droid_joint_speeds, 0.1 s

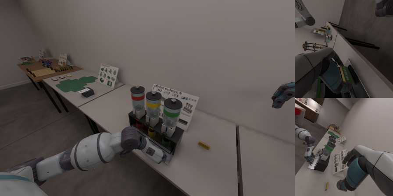R joints 65 51 1 117 98 -95 -13, 580 -299 485, 12 22 -97, 48 84 25, 67, tips 21 14 153, 30 101 155, 5 102 155. L joints 32 49 -34 132 55 -55 -69, 518 97 66, 62 -11 -78, 25 96 7, 42, tips 22 -15 153, 21 -99 155, 9 -55 79. Torso joints 485. Base. Camera 194 35 688, 76 33 -56, 39 -92 0

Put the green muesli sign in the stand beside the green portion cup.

[0.00, 0.00, 0.00, 0.00, 0.00, 0.00, 0.00, 0.43, 0.000, 0.000, 0.000, 0.000, 0.000, 0.000, 0.000, 0.000, 0.000, -0.13, -0.01, 0.03, -0.01, -0.17, 0.18, 0.00, 0.77, 0.000, 0.000, 0.000, 0.000, 0.000, 0.000, 0.000, 0.000, 0.000, 0.000, 0.000, 0.000, 0.00]
